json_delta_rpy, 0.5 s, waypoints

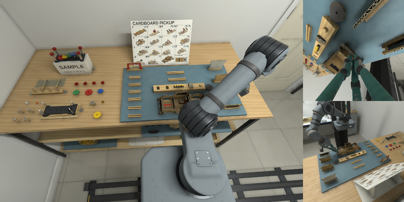R 454 -218 72, -1 50 -87, 0 -87 -50, 9. Base. Camera 10 164 774, 54 -3 -84, -6 -100 0

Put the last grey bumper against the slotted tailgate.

{"arm": {"position": {"x": 0.4, "y": 7.9, "z": -8.4}, "grip": 0.06}}
